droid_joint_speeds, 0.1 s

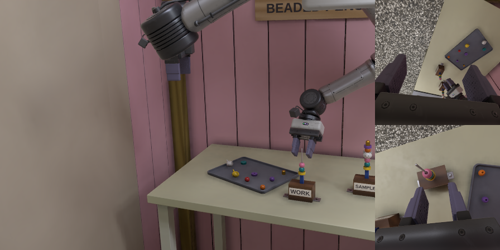R joints -44 6 -6 105 45 -53 88, 100 -127 137, 17 60 -78, 96 -27 0, 35. L joints 61 18 -79 102 63 -96 79, 448 8 420, 0 0 -100, 0 -100 0, 94. Torso joints 689. Base. Camera 23 1317 665, 29 -92 -28, -96 -28 -6

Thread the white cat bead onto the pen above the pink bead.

[0.55, 0.30, -0.14, -0.16, -0.35, -0.58, 0.03, 0.62, -0.01, -0.01, -0.01, 0.01, 0.00, 0.00, 0.02, 0.00, 0.001, 0.000, 0.000, 0.00]
